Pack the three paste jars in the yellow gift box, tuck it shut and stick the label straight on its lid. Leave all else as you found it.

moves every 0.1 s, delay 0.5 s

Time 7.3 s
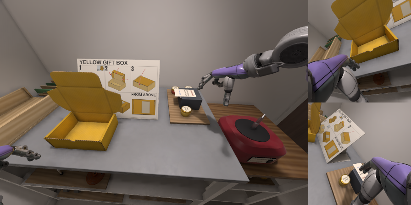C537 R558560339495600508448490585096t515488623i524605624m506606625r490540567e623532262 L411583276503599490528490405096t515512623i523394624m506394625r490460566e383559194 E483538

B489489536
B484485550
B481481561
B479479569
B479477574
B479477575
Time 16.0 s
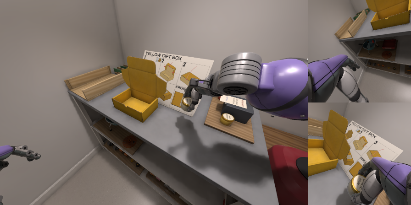C537 R532570337487598513506488599044t515516624i523574625m506574625r490543556e609543288 L411583276503599490528490405096t515512623i523394624m506394625r490460566e383559194 E483538

R451504529501504500500
R454504531501505501500e450499514
R456505533501505501500e452497510
R457505535501505500500e451496507
R457505536501504500500e448495504
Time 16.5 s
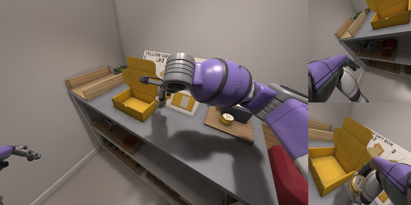C537 R504572346488598512510489599044t515516624i523574625m506574625r490543556e580548309 L411584276503599490528490405096t515512623i523394624m506394625r490460566e383559194 E483538

R457505536501504501500e447494500
R460504533501505501500e448492496
R467504528501504501500e454492494
R474503522501503501500
R487501513
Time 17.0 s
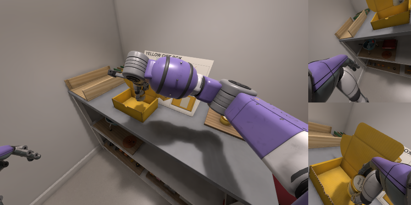C537 R480574362489598513518489598044t515516624i523575625m506575625r490543556e553548316 L411583276503599490528490405096t515512623i523394624m506394625r490460566e383559194 E483538

R496500506
R501499502501500500500
R501499501501500500500
R500501500
R500510501
